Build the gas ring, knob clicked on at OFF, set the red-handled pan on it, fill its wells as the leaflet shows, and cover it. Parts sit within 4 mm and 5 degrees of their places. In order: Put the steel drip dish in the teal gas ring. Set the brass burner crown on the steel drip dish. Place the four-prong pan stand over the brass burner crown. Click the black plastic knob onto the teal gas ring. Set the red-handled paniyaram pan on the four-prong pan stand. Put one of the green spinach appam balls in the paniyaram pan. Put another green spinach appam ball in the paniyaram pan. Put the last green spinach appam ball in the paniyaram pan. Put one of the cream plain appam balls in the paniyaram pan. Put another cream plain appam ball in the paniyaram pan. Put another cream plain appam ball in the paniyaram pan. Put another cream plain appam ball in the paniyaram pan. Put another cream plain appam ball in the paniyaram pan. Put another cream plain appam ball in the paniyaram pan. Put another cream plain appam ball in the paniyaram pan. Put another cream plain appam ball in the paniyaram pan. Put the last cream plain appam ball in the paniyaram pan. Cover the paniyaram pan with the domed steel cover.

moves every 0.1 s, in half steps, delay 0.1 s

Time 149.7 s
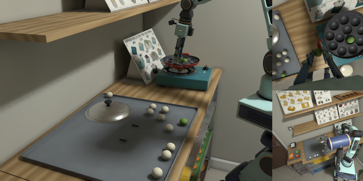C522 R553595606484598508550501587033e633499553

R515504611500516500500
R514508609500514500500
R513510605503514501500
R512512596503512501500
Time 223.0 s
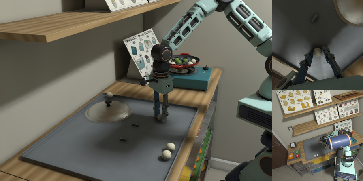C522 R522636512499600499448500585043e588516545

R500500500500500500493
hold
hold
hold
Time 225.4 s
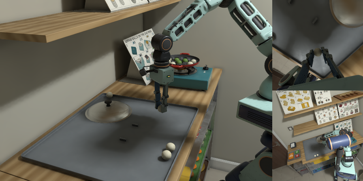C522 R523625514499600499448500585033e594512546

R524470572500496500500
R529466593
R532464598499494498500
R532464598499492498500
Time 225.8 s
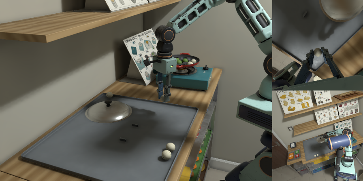C522 R529618532499600499445500583033e606508551

R531464599500494500500e553492528
R531464599502494499500e550494528
R530464597502492499500
R530464597502492499500
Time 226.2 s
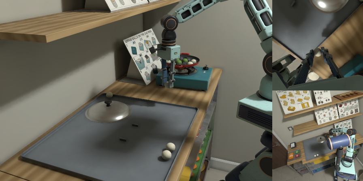C522 R535610554499600499440500580033e617506557

R530464597499492498500
R529464600499492498500
R531466599502490499500
R531468599502490499500
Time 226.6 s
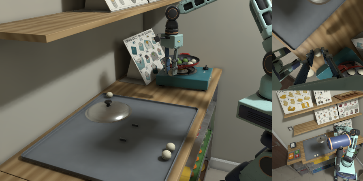C522 R541602576499600499435500576033e625506561

R533470599502492499500e527514528
R534476601500492500500
R535478603500490500500
R535484603502492499500
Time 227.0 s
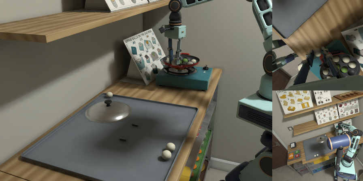C522 R548596598499600499430500571033e630510568

R535490603502492499500
R538496603502492499500
R539502601503492501500
R540504602503494501500
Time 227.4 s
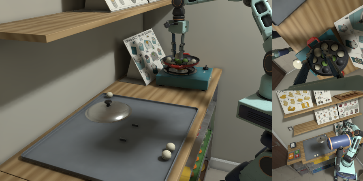C522 R556595621500600500426500567033e632517575

R540508602500494500500e504548540
R538512599500494500500
R537514594502494499500
R535512587503494501500
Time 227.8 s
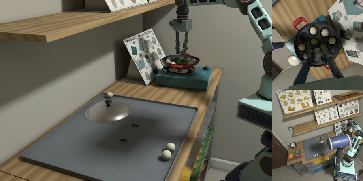C522 R565597643500600499423500563033e630527584

R527514566
R517516543
R507522522
R501530506
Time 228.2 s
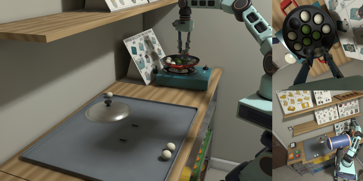C522 R569601653499600500422500562033e628534587

R500530500
R500522500
R500514500
R500510500500500500506
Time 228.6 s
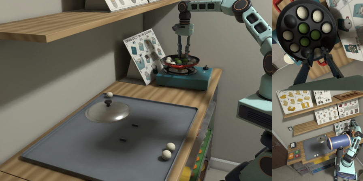C522 R569606653499600500422499562033e629535588

hold
hold
hold
hold
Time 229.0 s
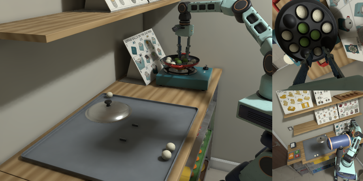C522 R569607653499600500422499562039e629535588

hold
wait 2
R500482500
R499464498
R499460494
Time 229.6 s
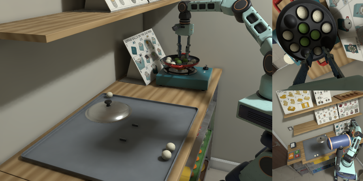C522 R569603653499600500422499562039e629534587

R497470488500500500504
R494480464
R489486436499504498500e530460477
R484486413500506500500
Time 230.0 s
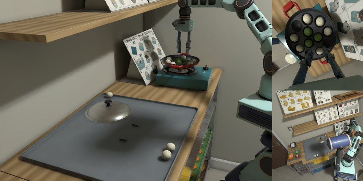C522 R568598645499600500422499563043e632528584

R480488399500508500500
R479488391500508500500
R479490393499508498500
R479492393497510499500
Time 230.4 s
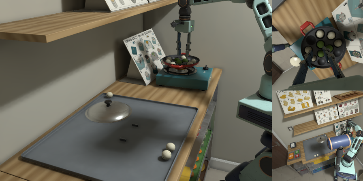C522 R563596623500600501426499567043e637515574

R476492393497510499500e507460458
R477494394498510501500
R476496393498510501500
R475498395497512499500
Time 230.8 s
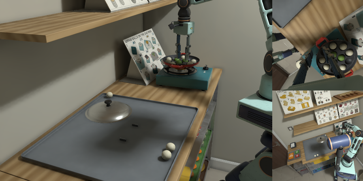C522 R559594599499600501432499573043e638506564

R474500394497512499500
R472504395498512501500
R474506394500512500500
R473510396499512498500
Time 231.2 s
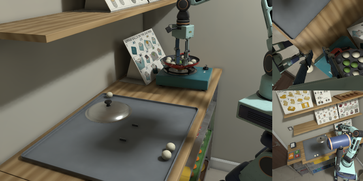C522 R553595576500600501439499579043e635499553

R472512395497512499500e482488471
R472514398498514501500e481490474
R473516396498514501500
R471520396498514501500
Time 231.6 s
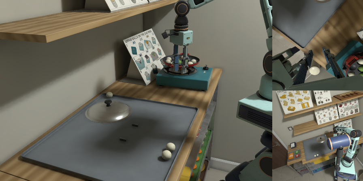C522 R547598553500600500447500585043e630497546

R473520399500514500500
R472522398500514500500
R472524398498512501500
R471524400498512501500
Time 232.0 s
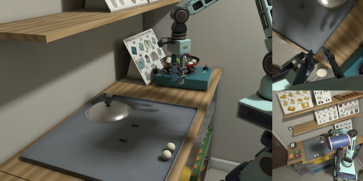C522 R542603530500600500456500590043e621497541

R474524401498512501500
R473524399498512501500
R472524398498512501500
R473524396498512501500
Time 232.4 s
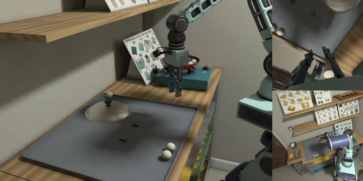C522 R536608508500600499465501594043e610499537

R473526396501510502500
R474524398501510502500e438524472
R473526396498510501500
R474526401498510501500
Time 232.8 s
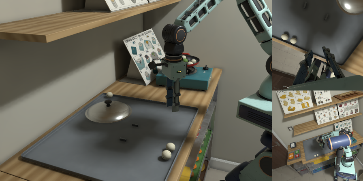C522 R531614485501600500472500596043e595505530

R476526400498508501500
R473526396499508503500
R473526399499508503500
R477526406498506501500
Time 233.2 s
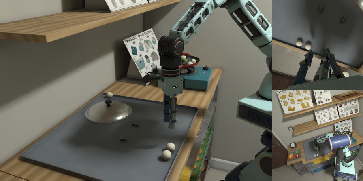C522 R526620463500600500478500598043e583512518

R481524416
R484520437
R489516455499500503500
R492510472
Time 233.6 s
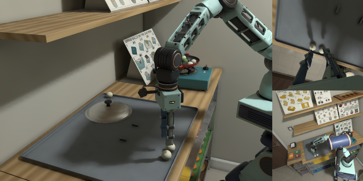C522 R522625448501600500480500598043e576519508

R495506480
R496506486
R498506489
R499504494
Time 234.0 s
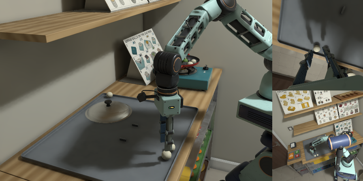C522 R521626444500600499480501598043e575521506

R500504496
hold
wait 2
R499500498
hold
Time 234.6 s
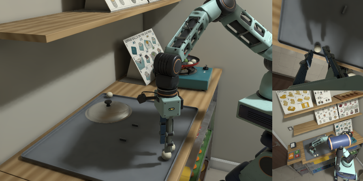C522 R521627444500600499480501598043e574521506

R500500500
hold
hold
R500518500
R501534502
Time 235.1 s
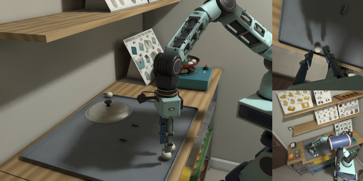C522 R521628444500600499480501598043e574522505

R501538502
R500530500e489516505
R500522500e492512505
R500516500
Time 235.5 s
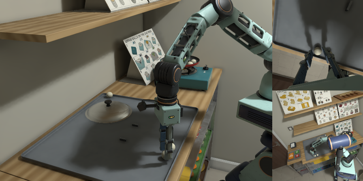C522 R522635444500600499480501598043e571525506

R500508500
R500506500
hold
hold
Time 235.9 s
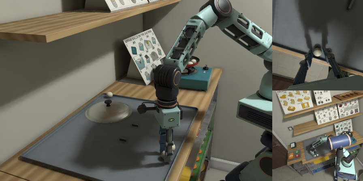C522 R522637444500600499480501598043e571525505

R500500500498500501493
hold
hold
hold
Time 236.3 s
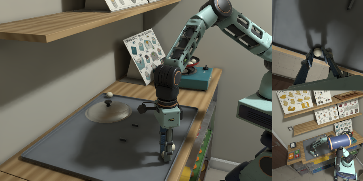C522 R521637444499600498480501598036e571525506

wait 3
R500500500500500500497
hold
hold
R500496500
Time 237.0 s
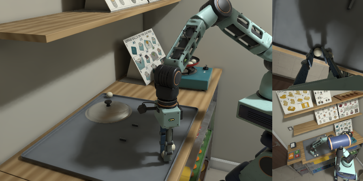C522 R522637444500600498480501598034e571525506

R500484500
R500470500
R500464500
R500462500
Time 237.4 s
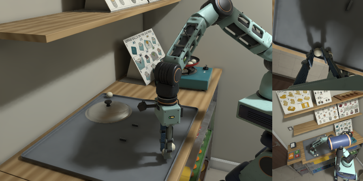C522 R522632444499600498480501598033e573523506

R499468498
R499478498
R500488500
hold
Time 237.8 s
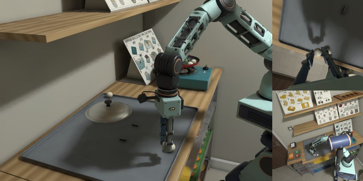C522 R521626444499600498480501598033e575521506

hold
hold
R506492525
R513482551
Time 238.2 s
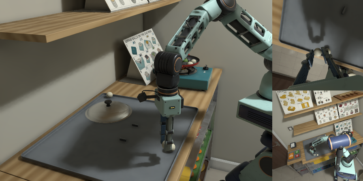C522 R522625445500600499480501598033e576520508

R521474579500502500500
R525472593
R526470599501502497500e550462561
R527470604e554464561
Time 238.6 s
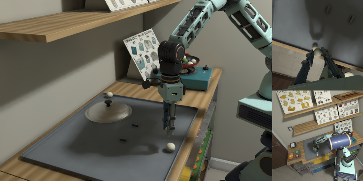C522 R527619465499600499481501598033e585510520

R526472599502502499500e557464550
R527470601502502499500
R527472601501502497500
R527472604501504497500
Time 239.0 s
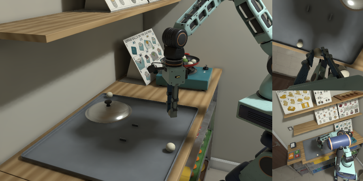C522 R532613487499600499482501598033e599503530

R526472602
R526470599502502499500
R527472601502504499500
R527474601e554484516
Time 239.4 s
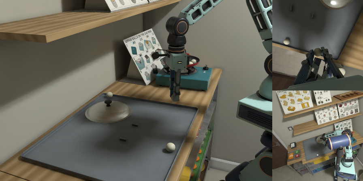C522 R537607509499600499485501599033e613497534

R524474600
R527474604499504498500
R528476602
R527478601502504499500
